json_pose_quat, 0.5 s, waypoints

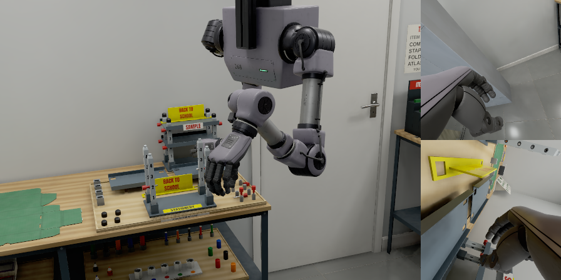R -89 -540 979, -27 -88 -39, 95 -32 6, 29, tips 15 25 125, 22 69 125, 5 69 126, -11 40 66, -27 38 60. L 480 310 1250, 0 0 -100, -100 0 0, 38, tips 15 -21 124, 23 -73 125, 5 -73 125, -13 -74 122, -34 -74 109. Base. Camera 1204 1177 1738, -59 -75 -31, -78 63 -4
{"right": {"position": [-0.089, -0.540, 0.979], "rotation": [0.345, 0.686, 0.472, -0.433], "gripper": 0.029, "thumb": [0.015, 0.025, 0.125], "index": [0.022, 0.069, 0.125], "middle": [0.005, 0.069, 0.126], "ring": [-0.011, 0.040, 0.066], "little": [-0.027, 0.038, 0.060]}, "left": {"position": [0.480, 0.310, 1.250], "rotation": [0.002, -0.707, 0.707, 0.001], "gripper": 0.038, "thumb": [0.015, -0.021, 0.124], "index": [0.023, -0.073, 0.125], "middle": [0.005, -0.073, 0.125], "ring": [-0.013, -0.074, 0.122], "little": [-0.034, -0.074, 0.109]}, "base": [0.000, 0.000, 0.000]}

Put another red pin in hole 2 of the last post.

{"right": {"position": [-0.118, -0.382, 0.938], "rotation": [0.339, 0.661, 0.548, -0.385], "ring": [-0.011, 0.041, 0.066]}, "left": {"thumb": [0.015, -0.020, 0.124], "ring": [-0.014, -0.074, 0.122]}}
